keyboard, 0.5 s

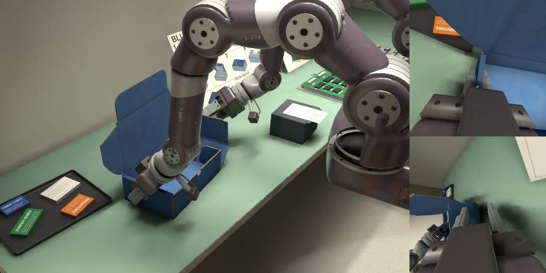R -6 621 1088, -81 57 -15, 36 69 63, 45. L -160 674 824, -51 80 30, 51 1 86, 13. Base. Camera 701, 0 52 85, 100 0 0

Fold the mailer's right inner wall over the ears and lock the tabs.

R> a36 r7 s60 i4 l3 L> x9
